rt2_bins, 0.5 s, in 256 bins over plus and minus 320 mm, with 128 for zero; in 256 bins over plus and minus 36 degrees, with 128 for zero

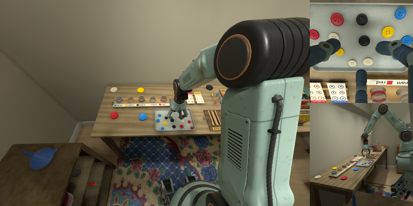R 422 24 110, 0 -1 -100, 57 82 -1, 54, tips 0 -41 147, 28 16 147, -28 16 147. Base. Camera 48 201 734, 61 -7 -79, -12 -99 0

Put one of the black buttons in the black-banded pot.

0 128 129 127 129 126 128 214 128 132 128 125 126 127 131 126 127 128 128 128
